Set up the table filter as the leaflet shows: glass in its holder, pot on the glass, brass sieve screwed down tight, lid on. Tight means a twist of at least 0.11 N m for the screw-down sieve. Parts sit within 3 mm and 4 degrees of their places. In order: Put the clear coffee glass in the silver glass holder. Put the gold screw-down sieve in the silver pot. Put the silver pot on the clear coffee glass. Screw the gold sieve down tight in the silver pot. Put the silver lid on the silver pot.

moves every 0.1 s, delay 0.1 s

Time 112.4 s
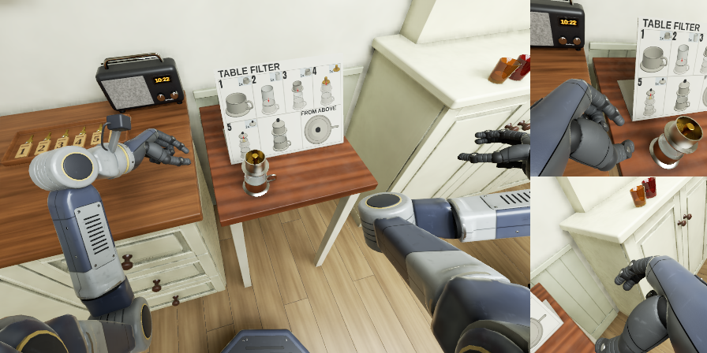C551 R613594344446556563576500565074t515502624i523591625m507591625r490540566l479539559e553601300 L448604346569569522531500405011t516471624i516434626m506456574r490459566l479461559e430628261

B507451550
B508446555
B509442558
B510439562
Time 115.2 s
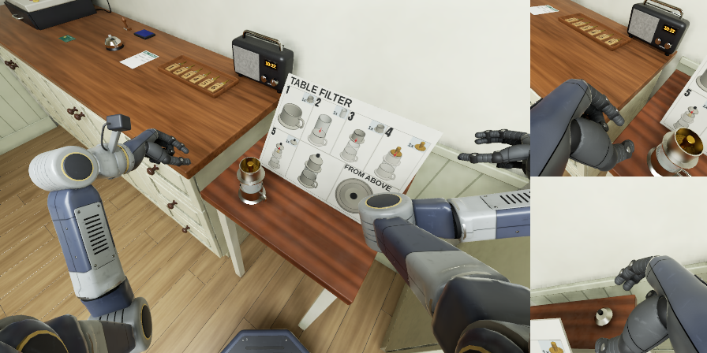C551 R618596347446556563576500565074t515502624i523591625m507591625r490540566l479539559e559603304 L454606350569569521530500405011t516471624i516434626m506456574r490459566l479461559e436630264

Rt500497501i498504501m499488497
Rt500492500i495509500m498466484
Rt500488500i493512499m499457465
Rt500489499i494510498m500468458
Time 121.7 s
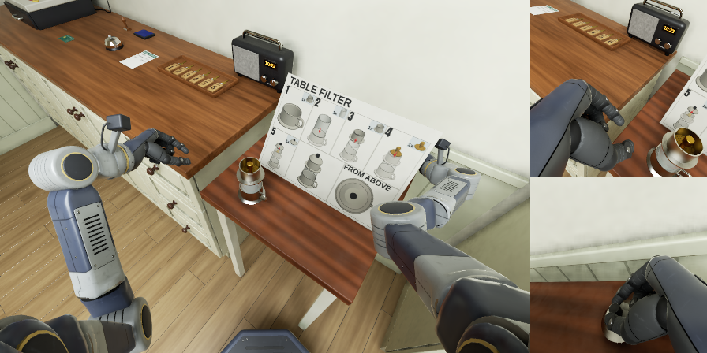C551 R608648393435554553563500578003t515534624i516559625m506544572r490540564l479539557e564605301 L453606350569569521530500405011t516471624i516434626m506456574r490459566l479461559e436630263

Rm500500497r500500497
Rm500500497r500500497l501500498
Ri502487495m500500497r500500497l500500498
R500491500
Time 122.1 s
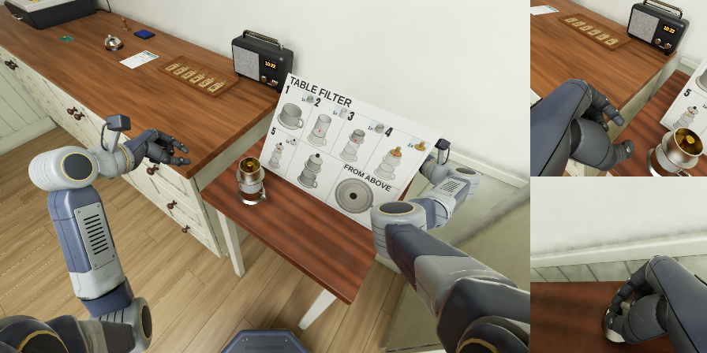C551 R608648393435554553563500578002t515535624i516560626m507544568r490540561l480539555e564605301 L453606350569569521530500405011t516471624i516434626m506456574r490459566l479461559e436630263

R500481500t502513496m500500497r500501497l500501498
R500470501
R500461502m500500497
R500453502r499501499l500501499e494486511
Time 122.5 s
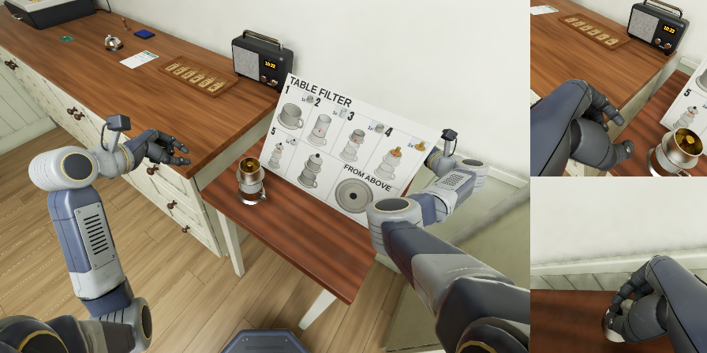C551 R608639393435554553563500578003t515535624i516559625m507544565r490541558l479540552e562604302 L453606350569569521530500405011t516471624i516434626m506456574r490459566l479461559e436630263

R499448501
R497446500
R495446499m500501499r500501499l500501499
R492447497
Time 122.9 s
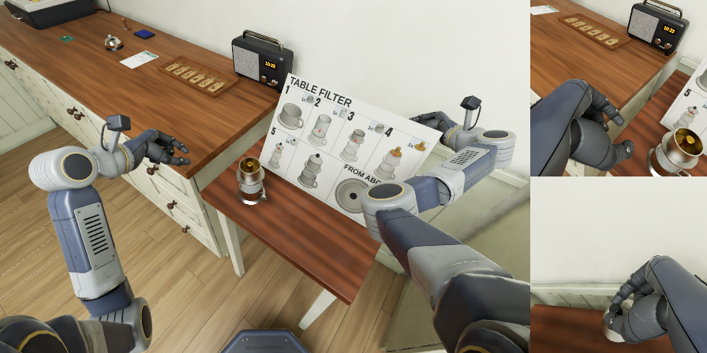C551 R607616394435554553563500578003t515535624i516559625m507544564r490541557l479541552e559598306 L453606350569569521530500405011t516471624i516434626m506456574r490459566l479461559e436630263

R489448494e491483510
R485449492
R480451489500499500500
R474456486500498500500
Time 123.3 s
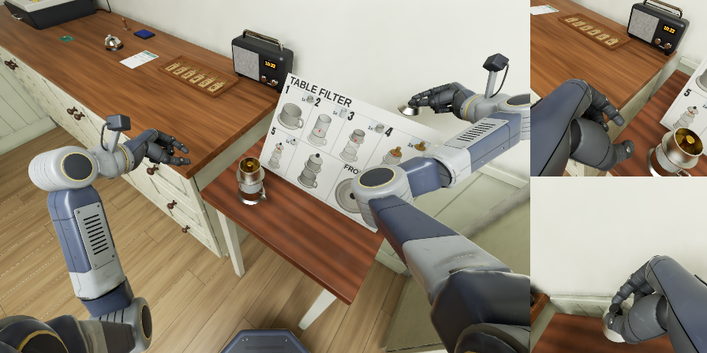C551 R602594391435554553563500578003t515535624i516559625m507545563r490542556l478542551e554592310 L453606350569569521530500405011t516471624i516434626m506456574r490459566l479461559e436630263

R469461483500496500500
R464467480500494500500
R460474479500493500500e477495499
R456482478500491501500e475498497
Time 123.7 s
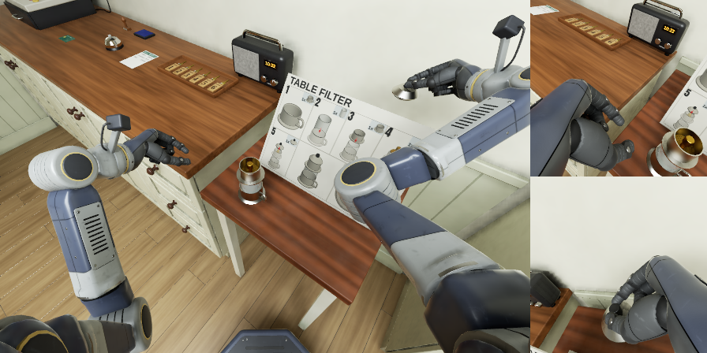C551 R587578384432555549559500581003t515535624i516559625m507545563r490542556l478542551e547588311 L453606350569569521530500405011t516471624i516434626m506456574r490459566l479461559e436630263

R453489478500489500500e476502495
R452495479500488500500
R452500480500488500500
R452505481500487500500
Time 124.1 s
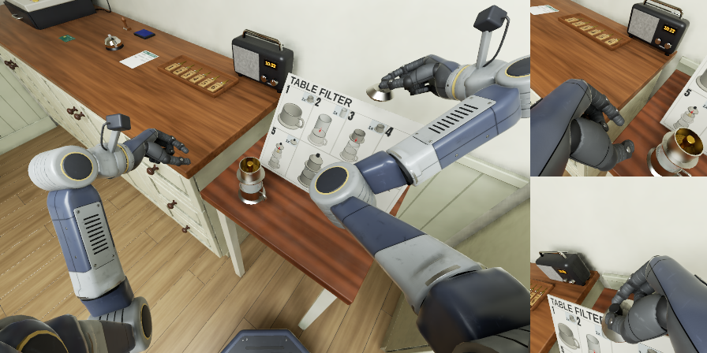C551 R567573374426554539546500589003t515535624i516559625m507545563r490542556l478542551e536589309 L453606350569569521530500405011t516471624i516434626m506456574r490459566l479461559e436630264

R452509482500487500500
R452512483500487500500
R452514485500487501500e476512481
R452516487500487501500e477511479
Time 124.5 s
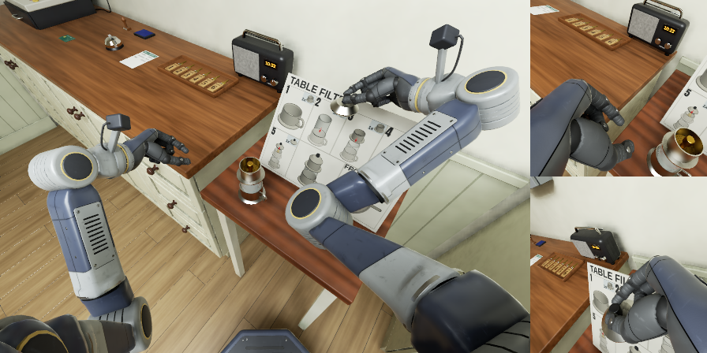C551 R545578366420555524528500596003t515535624i516559625m507545563r490542556l478542551e525595302 L453606350569569521530500405011t516471624i516434626m506456574r490459566l479461559e436630264

R453518487500488500500e479514476
R454520489500489500500e481516474
R454521490500490500500e483516473
R454523492500492500500e484516471
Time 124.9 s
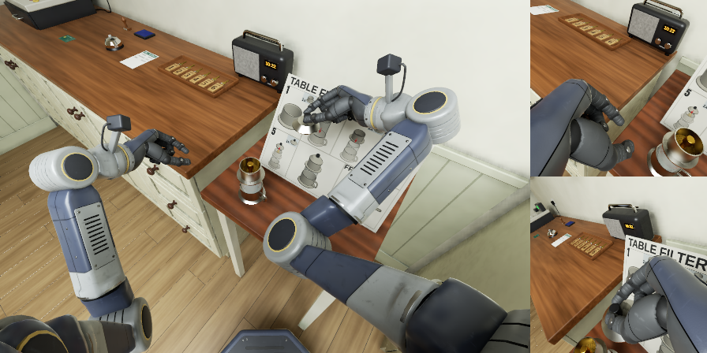C551 R524586361417554509511500599003t515535624i516559625m507545563r490542556l478542551e516601292 L453606350569569521530500405011t516471624i516434626m506456574r490459566l479461559e436630263

R455525493500494500500e486516469
R456527495500495500500e489516468
R459529497500497500500e492515468
R465530498e495513470
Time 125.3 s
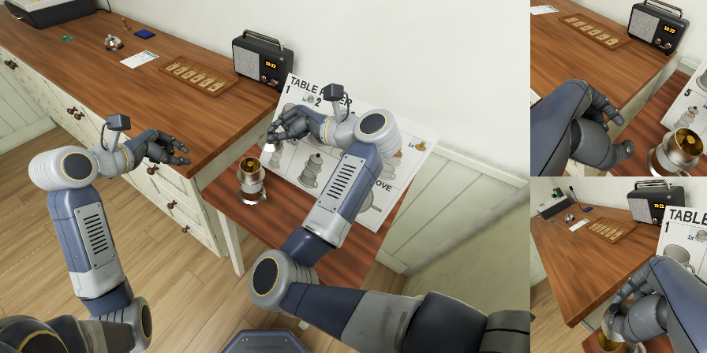C551 R503598359416555502502500600003t515535624i516559625m507545563r490542556l478542551e509608278 L453606350569569521530500405011t516471624i516434626m506456574r490459566l479461559e436630264

R472528499
R482524500
R492519500
R497510499
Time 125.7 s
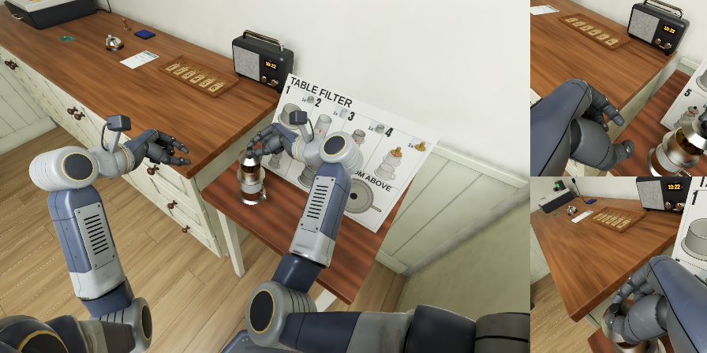C551 R493610359416555501501500600003t515535624i516559625m507545563r490542556l478542551e509614267 L454606350569569521530500405011t516471624i516434626m506456574r490459566l479461559e437630264

R500503499
hold
hold
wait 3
R502499498
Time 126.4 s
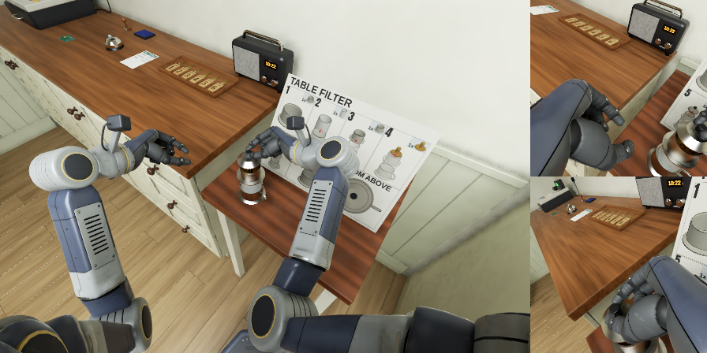C551 R492612359416555501502500600003t515535624i516559625m507545563r490542556l478542551e509615265 L453606350569569521530500405011t516471624i516434626m506456574r490459566l479461559e436630263

hold
hold
hold
R501503499
R502507499
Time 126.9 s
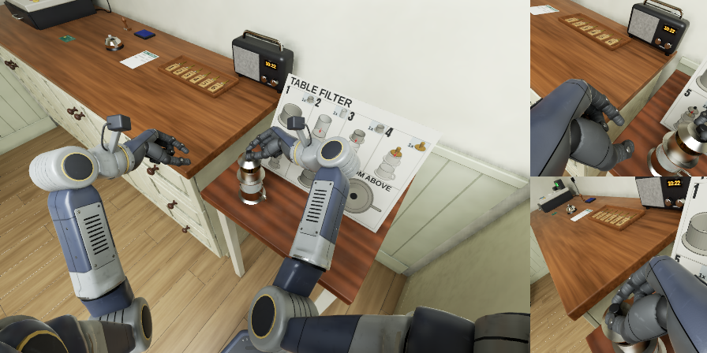C551 R492612359416555501502500600003t515535624i516559625m507545563r490542556l478542551e509615265 L453606350569569521530500405011t516471624i516434626m506456574r490459566l479461559e436630264

R501508499
R501506499
R501506499
R501505499
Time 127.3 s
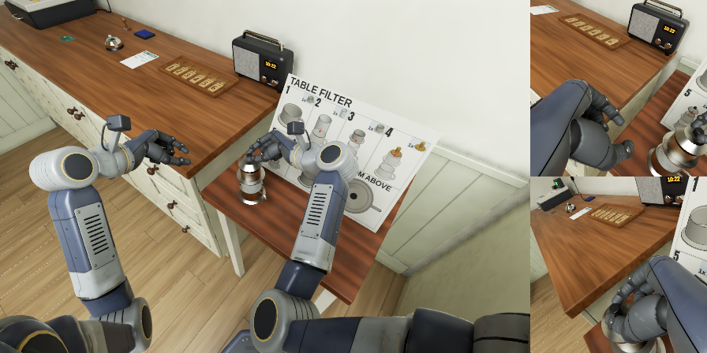C551 R492615359416555501502500600003t515535624i516559625m507545563r490542556l478542551e510616264 L453606350569569521530500405011t516471624i516434626m506456574r490459566l479461559e436630263

R501503499
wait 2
Rt502510497i502490497r500501499
Rt501503499i501497499r500501500
Rt500499500i500501500r500499500
Rt499498500i499502500r500499500
Rt499497500i499503500
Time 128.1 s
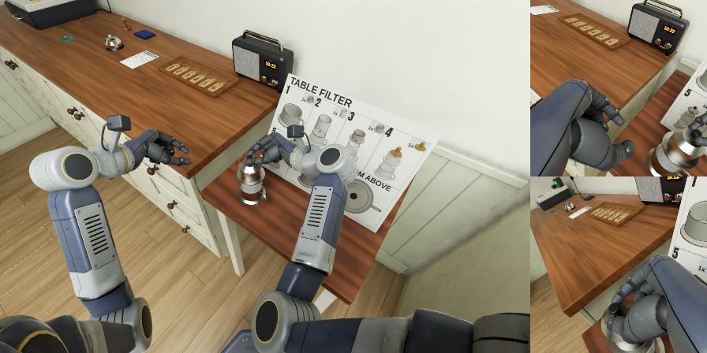C551 R493617359416555501502500600005t516533624i516561625m507545563r490542556l478542551e511617264 L453606350569569521530500405011t516471624i516434626m506456574r490459566l479461559e436630264

Rt500496500i500503500
Ri500503500
Rm500498503r500499502l500499504
R502498499t500499500m500499503r500499506l500499503
R508494498t500499500i500501500m500499507r500499505l501498506
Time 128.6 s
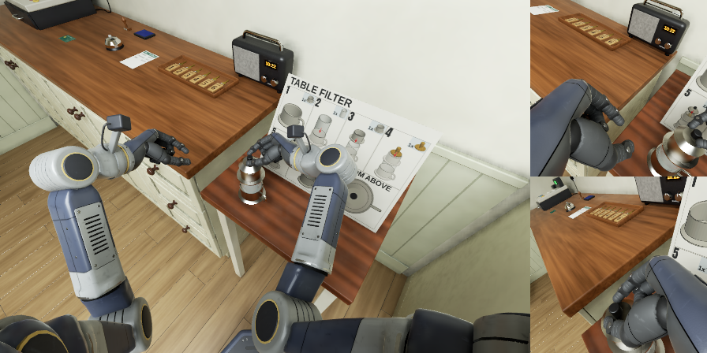C551 R493617359416555501502500600011t515529624i516565625m507545563r490541557l478541551e511617264 L453606350569569521530500405011t516471624i516434626m506456574r490459566l479461559e436630263

R516490498m500500504l500500503
R525484499r500501504l500500503
R531479499m499499504l500500502e502492522
R533478498e503490525
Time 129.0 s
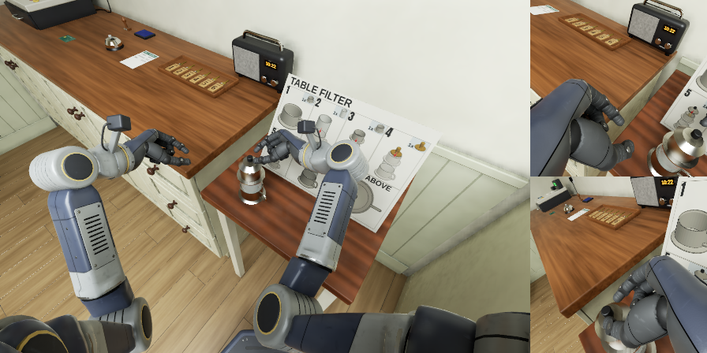C551 R499613359416555502502500600011t515528624i516566625m507544569r490540562l478540557e512616267 L454606350569569521530500405011t516471624i516434626m506456574r490459566l479461559e437630264

R532479498r500500502e505491525
R526483499m500500502r500499501l500500501e506492522
R519488499m500501502
R510493499r500499501
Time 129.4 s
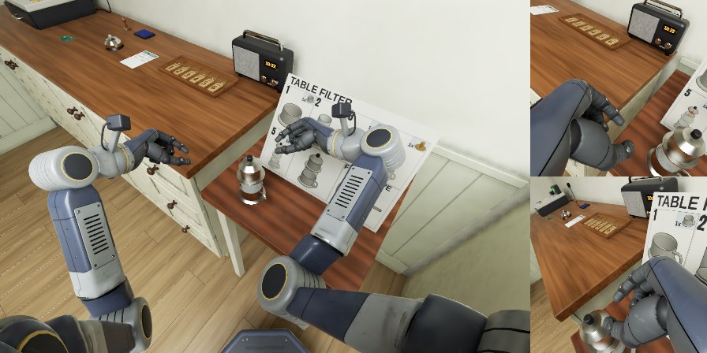C551 R512604359416555502502500600011t515528624i516566625m506542573r490541565l478540558e513612277 L453606350569569521530500405011t516471624i516434626m506456574r490459566l479461559e436630264

Rl501499501
hold
hold
R501500499
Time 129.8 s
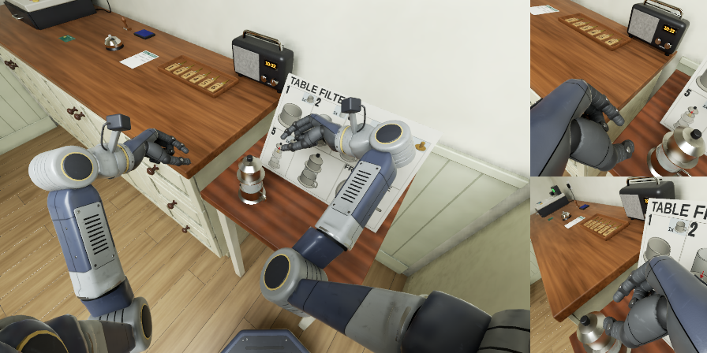C551 R514602359416555501502500600011t515528624i516566625m506543574r490540566l479539560e514611279 L453606350569569521530500405011t516471624i516434626m506456574r490459566l479461559e436630264

hold
hold
hold
hold
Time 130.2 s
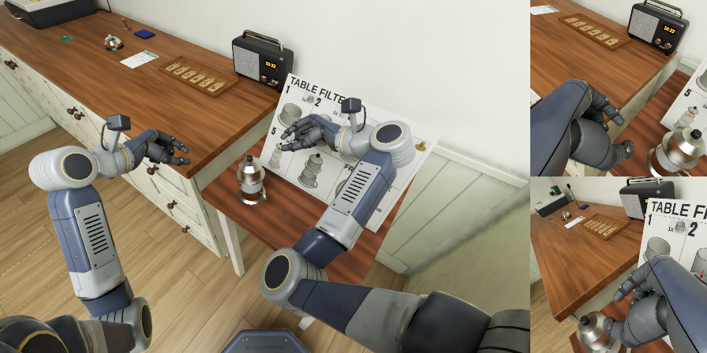C551 R514603359416555501502500600011t515528624i516566625m506543574r490540566l479539560e514611279 L453606350569569521530500405011t516471624i516434626m506456574r490459566l479461559e436630264

hold
hold
hold
hold
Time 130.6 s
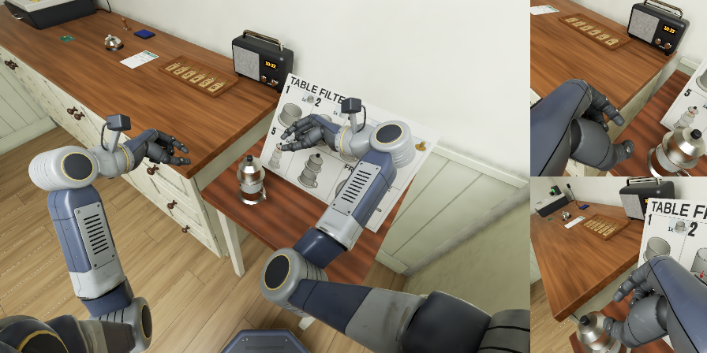C551 R514603359416555501502500600011t515528624i516566625m506543574r490540566l479539560e514611279 L453606350569569521530500405011t516471624i516434626m506456574r490459566l479461559e436630264

done
